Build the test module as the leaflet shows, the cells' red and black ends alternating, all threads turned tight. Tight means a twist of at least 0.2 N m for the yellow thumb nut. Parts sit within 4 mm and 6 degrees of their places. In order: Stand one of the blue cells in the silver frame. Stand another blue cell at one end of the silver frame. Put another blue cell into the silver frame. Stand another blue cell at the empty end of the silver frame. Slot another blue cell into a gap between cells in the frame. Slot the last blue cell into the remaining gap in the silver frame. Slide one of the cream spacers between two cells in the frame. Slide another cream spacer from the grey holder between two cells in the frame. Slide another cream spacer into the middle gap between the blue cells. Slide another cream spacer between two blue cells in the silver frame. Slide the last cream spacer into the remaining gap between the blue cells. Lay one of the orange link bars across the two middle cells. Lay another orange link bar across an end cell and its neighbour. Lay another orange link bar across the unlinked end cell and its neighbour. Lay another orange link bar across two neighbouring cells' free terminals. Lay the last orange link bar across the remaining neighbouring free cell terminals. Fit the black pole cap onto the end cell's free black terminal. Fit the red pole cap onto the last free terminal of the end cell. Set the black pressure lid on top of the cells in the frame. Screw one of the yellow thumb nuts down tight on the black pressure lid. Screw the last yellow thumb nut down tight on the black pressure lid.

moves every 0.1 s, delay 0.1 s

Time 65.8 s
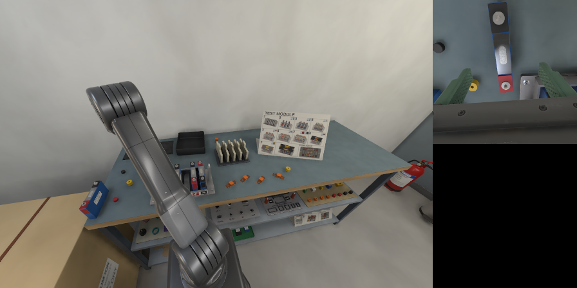C539 R396642401500600500597500526096e440537334 E489538

hold
R501499498
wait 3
R499504505
R497511509
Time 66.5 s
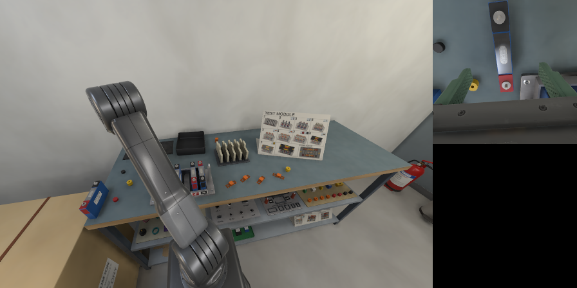C539 R396642401500600500597500526096e440537334 E489538

R498521508
R500526504
R501524501
R501517500
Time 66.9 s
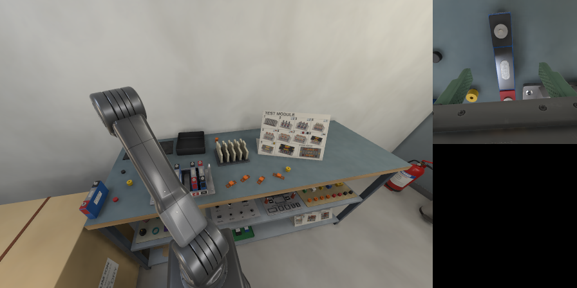C539 R395652404500600500597500526096e436543339 E489538

R501509499
hold
hold
hold
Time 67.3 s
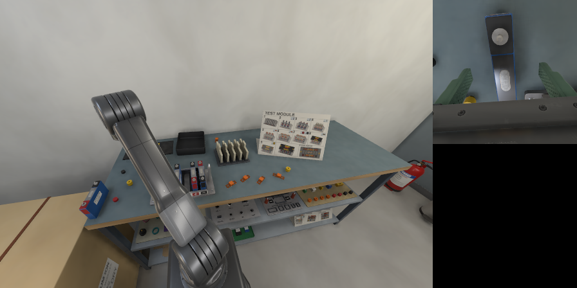C539 R395655404500600500597500526096e436544339 E489538

R501499499500500499460
R501499499500500499460
R501499499500500500460
hold
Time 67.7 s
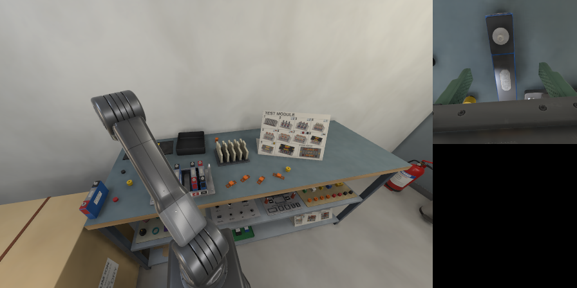C539 R395655404500600500597500526090e435544339 E489538

R502499500500500500460
R501499500500500500460
R501499499500500501460
R501499499500500501460
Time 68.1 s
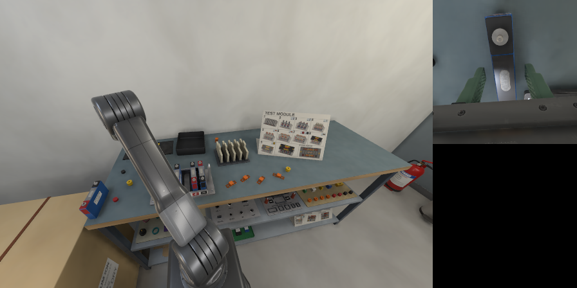C539 R395655404500600500597500526037e436544339 E489538

R502499499500500500475
R501499499
hold
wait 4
R502487499500498500500
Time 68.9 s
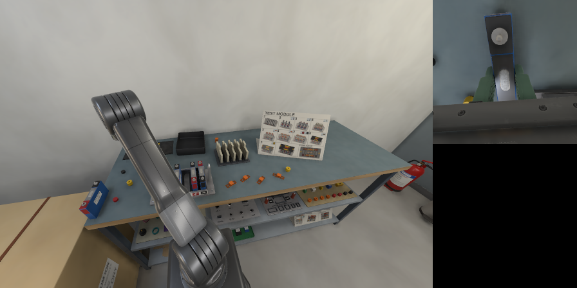C539 R395655404500600500597500526026e435544339 E489538

R505476500500495500500
R514465502501484500500
R524461502501472500500
R527464502500465501500
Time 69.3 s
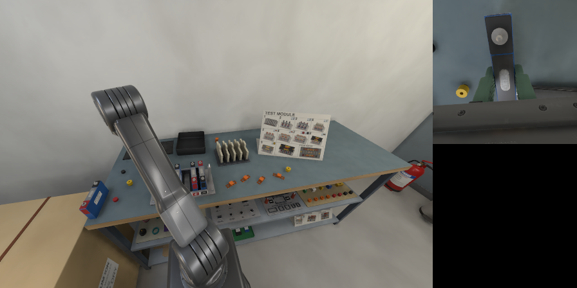C539 R400644405500600500588500548026e442538336 E489538

R527470500500463500500
R526475498500463500500
R526476496500463500500
R525478494500463500500
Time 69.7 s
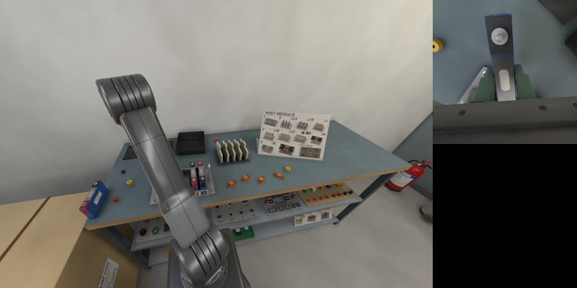C539 R411633405500600500548500588026e450531332 E489538

R524478492501463500500
R523480490501463500500
R522481488500463500500
R520482486500463500500
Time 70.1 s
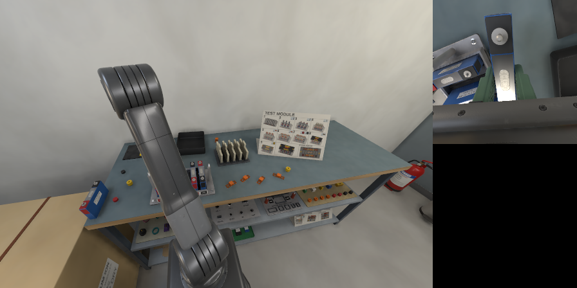C539 R421625401500600500494500600026e458525326 E489538

R519483485500463500500
R518484483500463500500
R517486481500463500500
R516487479500463500500
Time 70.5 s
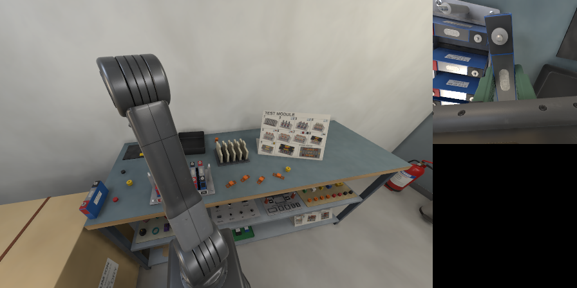C539 R428620394500600500441500581026e464520319 E489538

R516488477500463500500
R514491475500463500500
R513493473501463500500
R512497471500463500500
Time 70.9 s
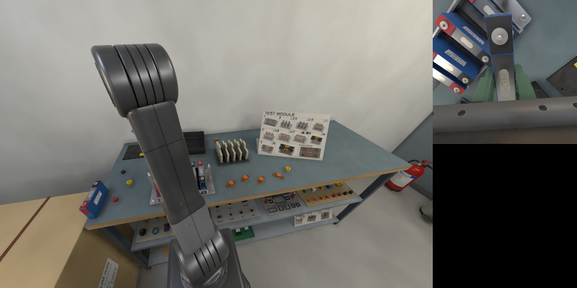C539 R434617384500600500407500537026e471516309 E489538

R511501470500464500500
R509510471500467500500
R507520473500471500500
R505533482500481500500
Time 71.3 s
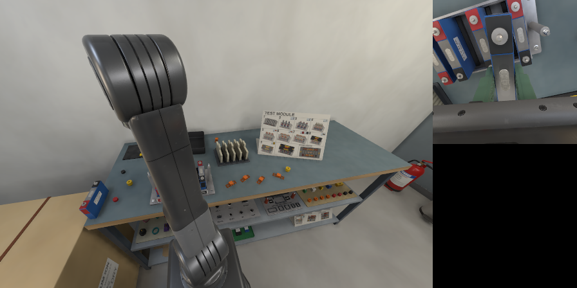C539 R438623372500600500401500487026e474514303 E489538

R503540492500492500500
R501536497499498500500
R500526499
R501512499500500500500
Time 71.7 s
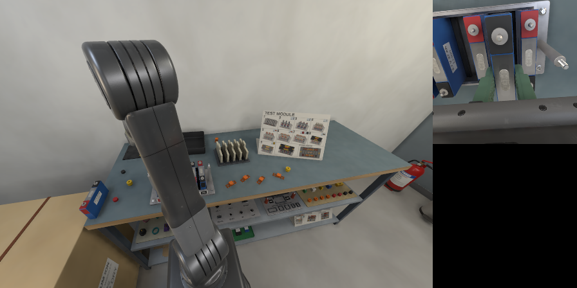C539 R439639369500600500402500480026e469516309 E489538

hold
hold
R501497499
hold
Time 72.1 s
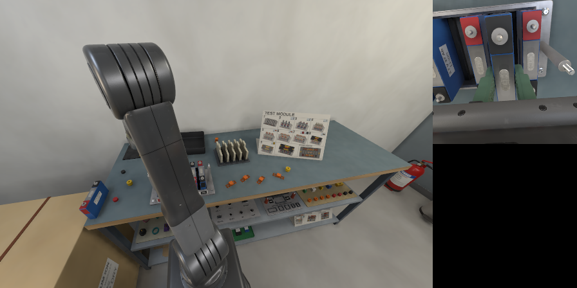C539 R439640370500600500402500480026e468516310 E489538

R501499499
R501503499
R501506499
R501506499
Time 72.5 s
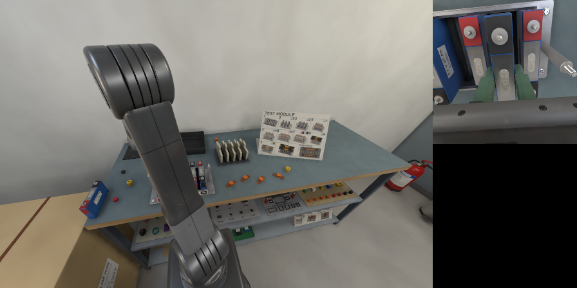C539 R439642370500600500402500480026e467517311 E489538

R500506499
R501507499
R501510499
R501512500
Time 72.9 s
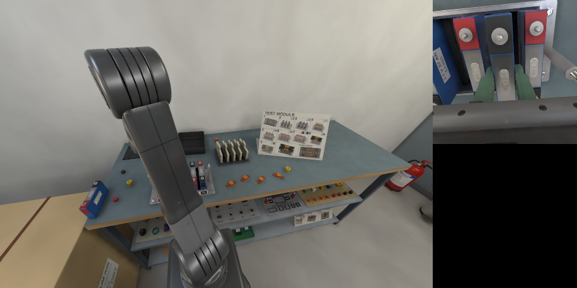C539 R439647370500600500402500480026e464518314 E489538

R501512499
R501510499
R501506499
R501501499
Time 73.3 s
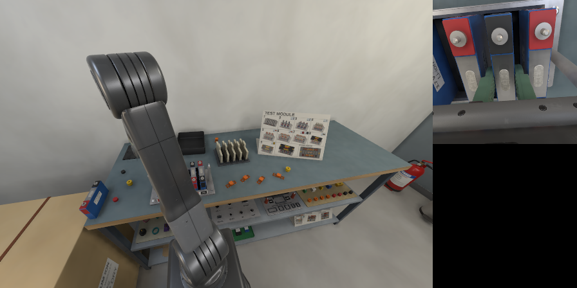C539 R439652370500600500402500480027e462520317 E489538

hold
hold
R501497499
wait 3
R501499500500500500510
R501499500500500500506
hold
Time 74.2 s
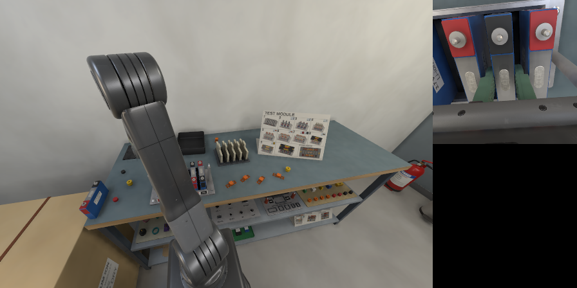C539 R439652370500600500402500480026e461520318 E489538

hold
hold
R501500499
R501495499
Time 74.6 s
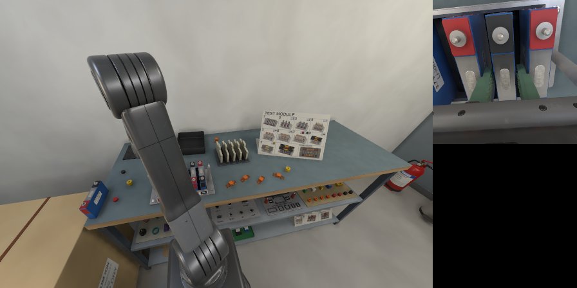C539 R439652370500600500402500480032e461520318 E489538

R500484498
R500471498
R501462499
R498459499
